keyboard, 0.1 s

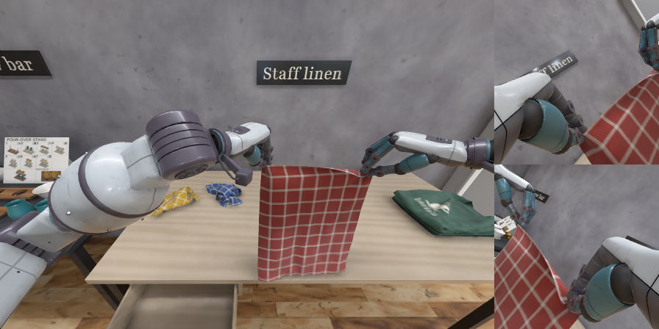R 347 236 403, -41 82 40, -58 -57 58, 0, tips 22 51 153, 30 65 155, 6 61 153. L 44 211 402, 31 82 47, -47 57 -68, 0, tips 20 -57 152, 32 -65 156, 6 -58 151. Base. Head 0 29. Camera 1475, 0 48 88, 100 0 0

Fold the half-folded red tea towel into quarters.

R> f8 w14 L> f8 w14
